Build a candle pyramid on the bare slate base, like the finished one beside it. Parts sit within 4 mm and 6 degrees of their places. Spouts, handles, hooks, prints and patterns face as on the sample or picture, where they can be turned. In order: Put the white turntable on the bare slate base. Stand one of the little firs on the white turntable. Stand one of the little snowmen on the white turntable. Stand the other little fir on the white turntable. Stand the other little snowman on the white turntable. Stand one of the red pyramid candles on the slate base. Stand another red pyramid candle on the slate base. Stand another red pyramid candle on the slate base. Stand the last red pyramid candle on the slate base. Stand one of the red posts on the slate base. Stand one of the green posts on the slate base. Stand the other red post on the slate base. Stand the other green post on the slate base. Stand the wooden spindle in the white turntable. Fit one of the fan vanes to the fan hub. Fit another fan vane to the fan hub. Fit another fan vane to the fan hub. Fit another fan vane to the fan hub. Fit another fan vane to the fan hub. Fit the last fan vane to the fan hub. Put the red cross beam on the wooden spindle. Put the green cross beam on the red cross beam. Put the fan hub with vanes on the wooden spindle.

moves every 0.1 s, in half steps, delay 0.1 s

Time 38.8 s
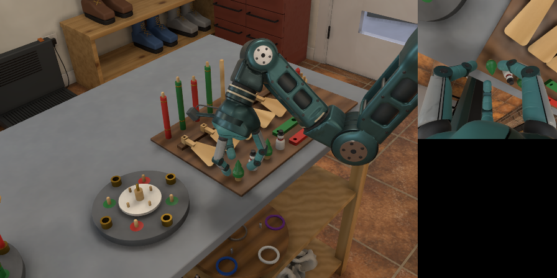C537 R503662435499600500569501573045t500469653i527516652m474515653e565644430

hold
hold
hold
hold
R499514502t500505500i497498500m504497500
R499526502
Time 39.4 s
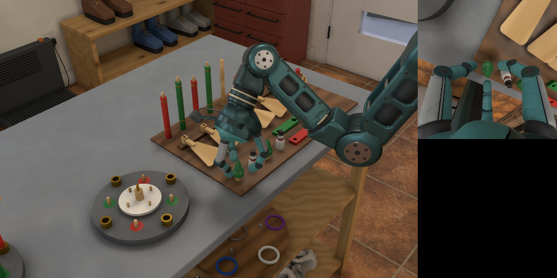C537 R504664437500600500570500572045t500469653i527516652m474515653e566645430

R499526502t500505500i497498500m504497500
R500518500t500505500i497498500m505497500
Rt500505500i497498500
R500502500t500505500i497498500m505497500
Rt500505500i496498500m505497500
